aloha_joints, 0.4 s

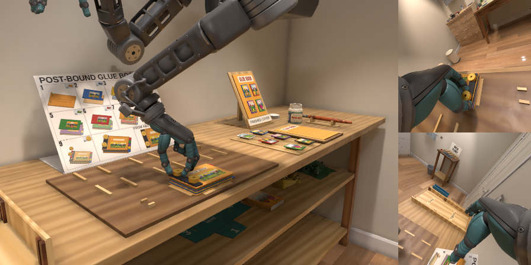R joints 33 23 -14 126 23 -114 26, 506 -214 432, 0 0 -100, 100 0 0, 96, tips 15 -12 123, 21 106 124, 4 106 125, -13 107 122. L joints 64 3 -113 68 86 -94 -161, 381 50 53, 0 -1 -100, 62 -79 0, 24, tips 16 -27 124, 24 -65 126, 6 -66 125, -10 -43 56. Torso joints 594. Base. Camera 883 596 333, -71 -67 -24, -69 73 0
[1.124, 0.060, -1.974, 1.187, 1.508, -1.634, -2.802, 0.25, 0.016, -0.027, 0.124, 0.024, -0.065, 0.126, 0.006, -0.066, 0.125, -0.010, -0.043, 0.056, 0.579, 0.394, -0.244, 2.192, 0.401, -1.992, 0.460, 1.00, 0.015, -0.012, 0.123, 0.021, 0.106, 0.124, 0.004, 0.106, 0.125, -0.013, 0.107, 0.122, 0.594, 0.000, 0.000, 0.000]

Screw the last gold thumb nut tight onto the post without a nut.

[1.047, 0.217, -1.777, 1.165, 1.716, -1.494, -2.296, 0.37, 0.016, -0.022, 0.124, 0.024, -0.073, 0.125, 0.006, -0.072, 0.125, -0.010, -0.041, 0.063, 0.577, 0.395, -0.244, 2.193, 0.400, -1.990, 0.460, 1.00, 0.015, -0.012, 0.123, 0.021, 0.106, 0.124, 0.004, 0.106, 0.125, -0.013, 0.107, 0.122, 0.595, 0.000, 0.000, 0.000]
